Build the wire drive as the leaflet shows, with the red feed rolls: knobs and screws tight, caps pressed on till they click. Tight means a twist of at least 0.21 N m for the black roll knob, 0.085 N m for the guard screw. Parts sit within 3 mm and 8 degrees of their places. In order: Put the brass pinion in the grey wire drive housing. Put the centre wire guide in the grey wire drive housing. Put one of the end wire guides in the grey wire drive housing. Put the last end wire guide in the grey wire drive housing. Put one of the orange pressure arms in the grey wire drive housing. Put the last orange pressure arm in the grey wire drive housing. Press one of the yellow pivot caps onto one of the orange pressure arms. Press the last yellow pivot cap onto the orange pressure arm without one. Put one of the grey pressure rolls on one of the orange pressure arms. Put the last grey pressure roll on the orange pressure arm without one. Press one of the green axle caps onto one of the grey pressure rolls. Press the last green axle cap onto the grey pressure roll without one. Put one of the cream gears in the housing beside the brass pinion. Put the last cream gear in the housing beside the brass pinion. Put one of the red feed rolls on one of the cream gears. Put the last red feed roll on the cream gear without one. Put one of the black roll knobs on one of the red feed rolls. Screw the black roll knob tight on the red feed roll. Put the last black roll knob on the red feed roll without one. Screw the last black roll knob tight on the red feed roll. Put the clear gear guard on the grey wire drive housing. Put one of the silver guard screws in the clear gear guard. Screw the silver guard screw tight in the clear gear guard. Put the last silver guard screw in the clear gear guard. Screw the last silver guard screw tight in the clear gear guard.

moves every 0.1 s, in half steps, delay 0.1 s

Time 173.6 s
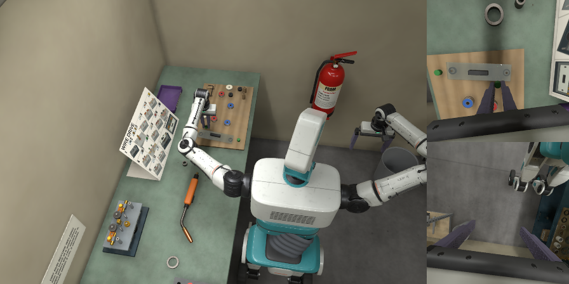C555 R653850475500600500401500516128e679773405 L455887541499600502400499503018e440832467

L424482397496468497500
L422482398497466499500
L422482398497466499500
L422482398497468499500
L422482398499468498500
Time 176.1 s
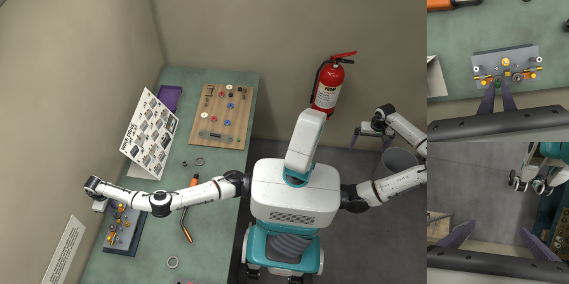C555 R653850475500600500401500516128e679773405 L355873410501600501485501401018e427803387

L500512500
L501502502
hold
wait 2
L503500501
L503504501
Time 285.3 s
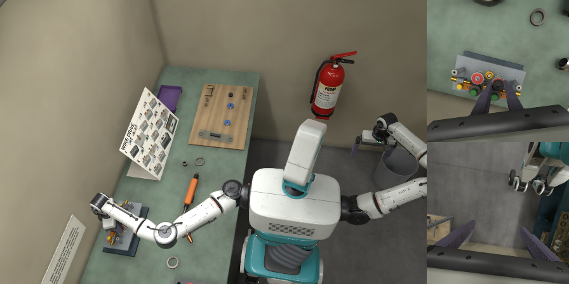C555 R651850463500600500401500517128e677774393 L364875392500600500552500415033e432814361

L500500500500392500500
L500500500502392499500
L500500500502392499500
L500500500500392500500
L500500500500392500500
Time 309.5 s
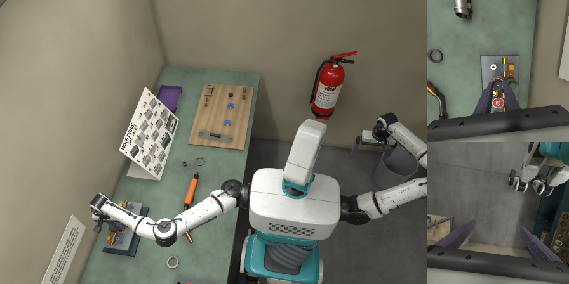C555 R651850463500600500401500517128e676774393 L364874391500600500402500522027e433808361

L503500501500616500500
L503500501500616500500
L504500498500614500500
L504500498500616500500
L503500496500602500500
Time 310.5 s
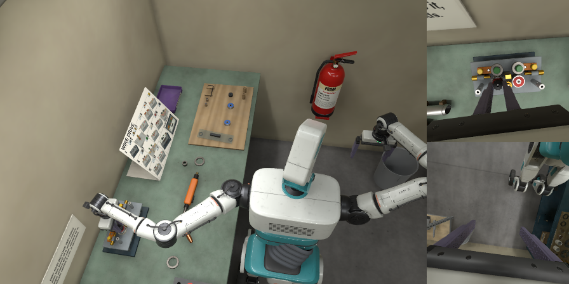C555 R651850463500600500401500517128e677774393 L364874392500600501510499600027e433811360

hold
hold
hold
hold
L500500500
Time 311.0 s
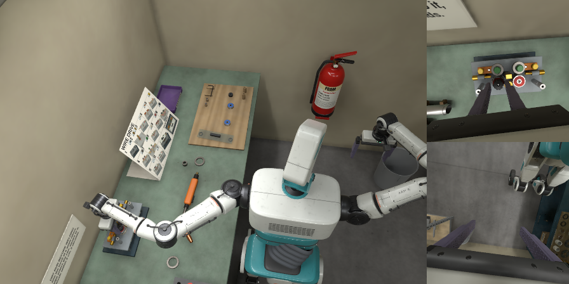C555 R651850463500600500401500517128e677774393 L364874392500600500510500600040e433811360

L500488500
L503472501
L519464498e514480487
L539466492e524476473
L544476490
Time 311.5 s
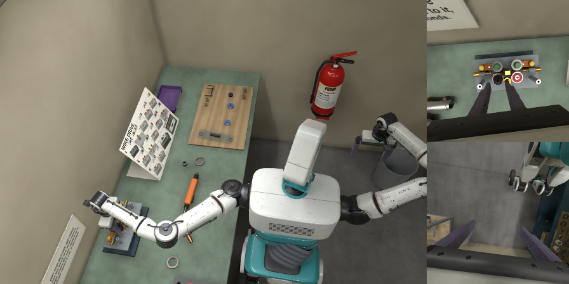C555 R651850463500600500401500517128e676774393 L369867391500600500510500600040e436807357

L539488492
L523496498e514512482
hold
hold
hold
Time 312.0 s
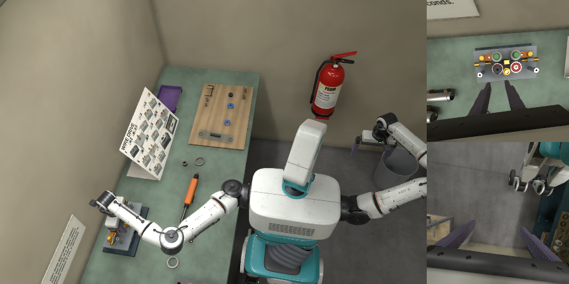C555 R651850463500600500401500517128e676774393 L374866390500600500509500600040e439808353

B501500500
B505500500
L500500500 B515500500
B527500501
B539500501
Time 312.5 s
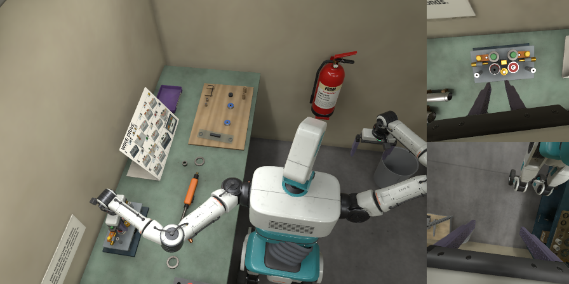C555 R652850469500600500401500517128e678774399 L375866396500600500509500600040e440808359

B549500501
B556500501
B560500501
B561500501
B560500501
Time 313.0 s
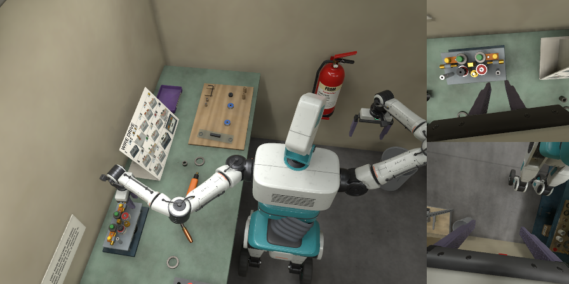C555 R657850501500600500401500516128e683774431 L380866426500600500509500600040e445808390

B555500501
B548500501
B539500500
B528500500
B515500500
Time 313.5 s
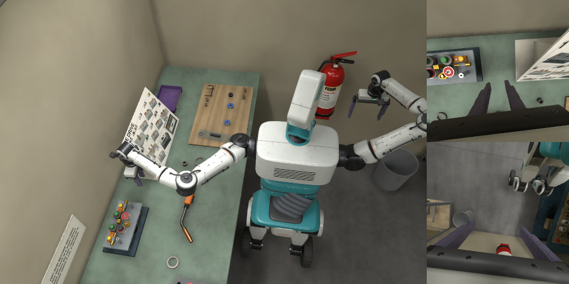C555 R661850526500600500401500516128e687774456 L384866451500600500509500600040e450808414

hold
hold
hold
hold
hold
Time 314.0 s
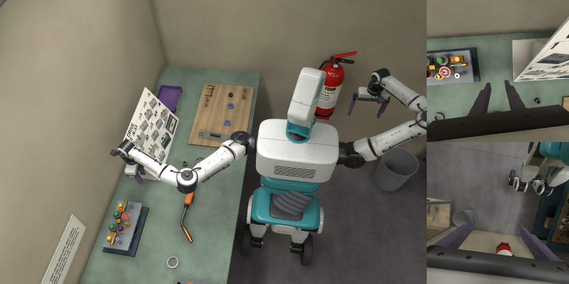C555 R661850527500600500401500516128e687774456 L384866451500600500509500600040e450808415

hold
L515502522500490500500
L534506548500480500500e499510498
L551508575500470500500e496510502
L564510596500462500500e491504509
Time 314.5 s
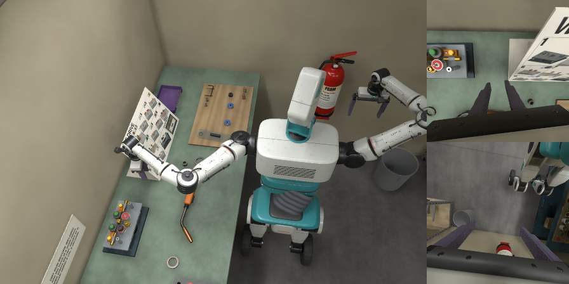C555 R661850527500600500401500516128e687774456 L391867461500600500494500600040e450809415

L571512606500458500500
L573512607502456499500
L573512607502456499500
L573512607501456497500
L573514607501456497500
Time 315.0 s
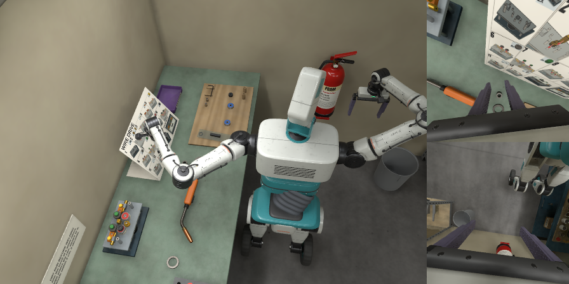C555 R661850527500600500401500516128e687774457 L413871494500600499451500587040e443807423

L571512608502456499500
L571512608502456499500e458504575
L573512607502456499500
L573512607502456499500
L572512605502456499500
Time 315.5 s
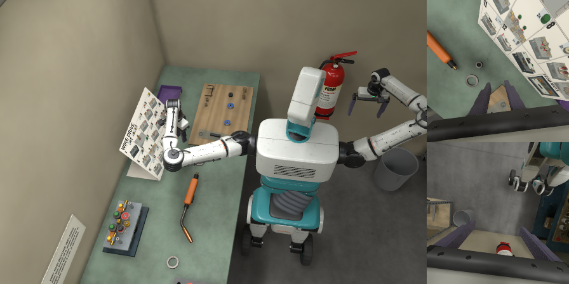C555 R661850527500600500401500516128e687774457 L432874521499600500422500563040e432807446

L572512605502456499500
L571512606502456499500
L571512606500456500500
L571512608500456500500
L573512607502456499500
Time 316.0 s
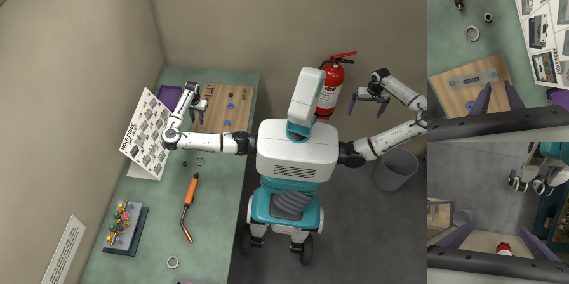C555 R661850527500600500401500516128e687774457 L452877551500600499403500525040e429817480

L573514607502456499500
L573512607502456499500e545540616
L573512607503456501500e555526611
L571510608503456501500e566522606
L571512608503456501500
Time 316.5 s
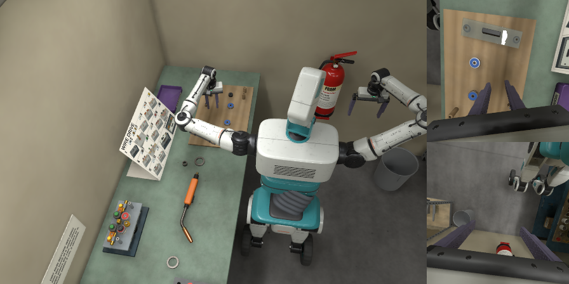C555 R661850527500600500401500516128e687774456 L472881581501600499402500482040e443827513

L571514608503458501500
L571512606503458501500
L565512600503458501500
L558516590503464501500
L538528561503476501500
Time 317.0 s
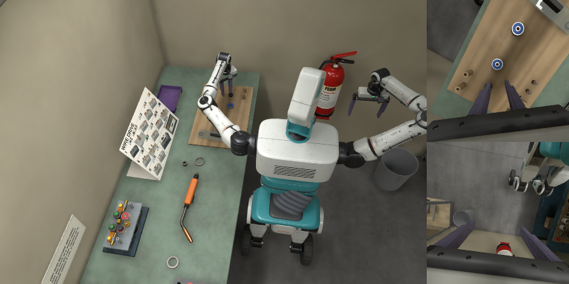C555 R661850527500600500401500516128e687774456 L491885608501600498416500446040e472828537

L518538533505488502500
L503526516
L498508505
hold
L498500501500500500500
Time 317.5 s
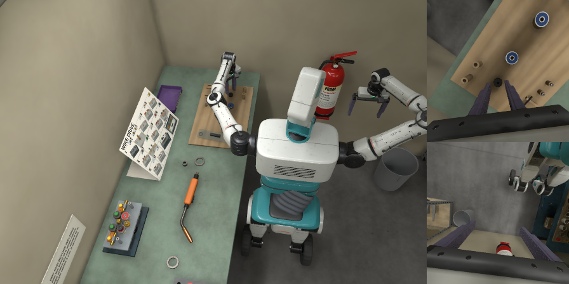C555 R661850527500600500401500516128e687774456 L494890612500600500419500441040e477829539

hold
hold
hold
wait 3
L499498498
hold
